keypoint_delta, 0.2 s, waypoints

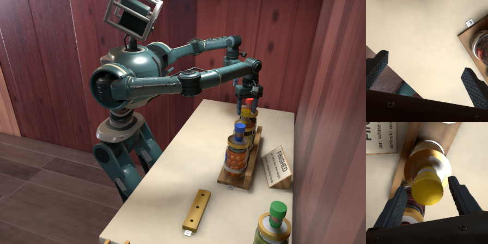R 293 539 1135, 0 100 0, -97 0 -25, 62. L 267 511 1473, 0 100 0, 34 0 -94, 110. Base. Camera 791, 1 47 88, 100 -2 0

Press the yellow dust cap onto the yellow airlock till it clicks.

R500501500539500510461500490 L500501500
